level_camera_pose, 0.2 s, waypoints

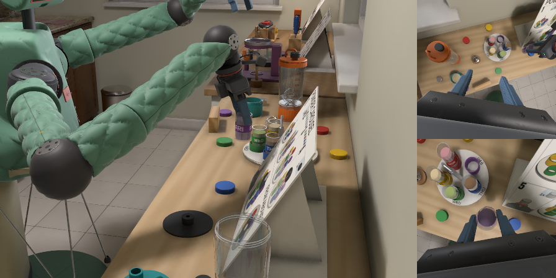R 93 416 1227, 30 95 9, 29 0 -96, 43. L 103 170 1554, 31 91 -27, -66 0 -75, 61. Camera 575, 0 36 93, 100 0 0
R523604557530595509529500404043 L526543639531591473434500425061

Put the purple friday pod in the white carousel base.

R535601562531595506521500402033
